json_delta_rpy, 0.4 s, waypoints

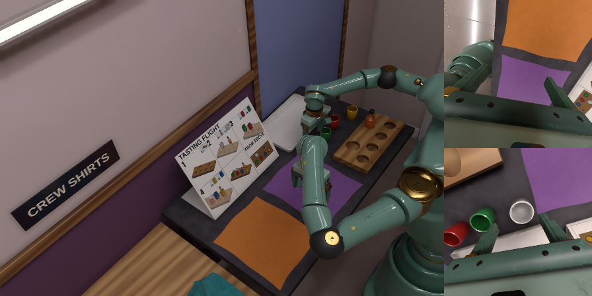R 581 -11 84, 1 1 -100, 11 99 1, 81. L 377 329 188, -1 0 -100, 100 -1 -1, 110. Base. Camera -80 1088 1276, 54 -48 -69, -74 -66 -12

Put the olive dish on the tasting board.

{"right": {"position": {"x": -0.5, "y": 9.2, "z": -52.4}, "rotation": {"roll": -0.6, "pitch": 0.0, "yaw": 0.0}}, "left": {"position": {"x": -0.1, "y": 0.1, "z": 0.0}}, "base": {"forward": 0.0, "left": -0.1, "turn_left": 0.0}}
